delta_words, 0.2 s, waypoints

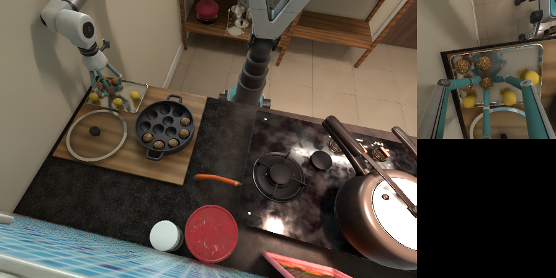R -397 719 595, -5 100 1, 64 4 -77, 30, tips 0 -22 199, 19 11 199, -18 10 199. Base. Camera 759, 2 89 46, 100 -2 0

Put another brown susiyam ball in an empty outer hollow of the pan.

R down 1 away 1 close 15t500503500i495497498m504498499 B500500500
